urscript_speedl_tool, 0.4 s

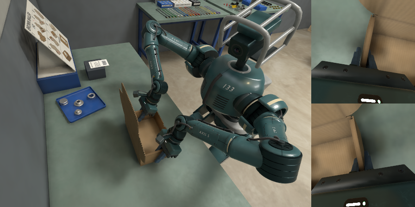R -27 695 576, -43 89 -18, -37 0 93, 9. L 64 687 356, -43 87 -23, -37 6 93, 17. Base. Camera 717, 6 71 70, 100 -9 0

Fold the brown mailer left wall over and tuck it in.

speedl(in_tool([0.000, 0.000, 0.000, 0.00, 0.00, 0.00]), a=5) # right
rq_move(255) # right
speedl(in_tool([-0.007, 0.003, 0.010, 0.05, 0.03, 0.03]), a=5) # left
rq_move(200) # left
set_base([0.000, 0.000, 0.000])
